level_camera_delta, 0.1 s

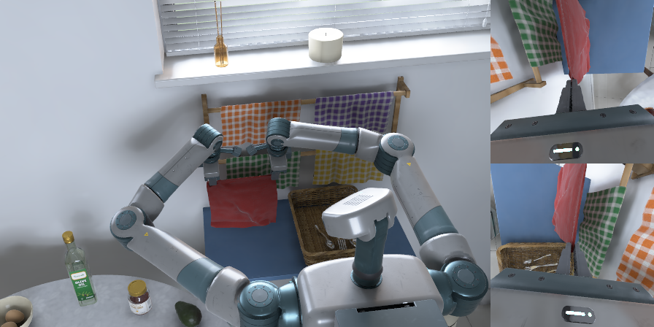R 46 1097 1460, -4 91 41, -9 -42 90, 8. L -161 1098 1439, -4 91 41, 9 41 -91, 2. Base. Camera 1364, -3 58 81, 100 5 0

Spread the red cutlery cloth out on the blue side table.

R500498509503500500498 L499499508503500501498 B500500500
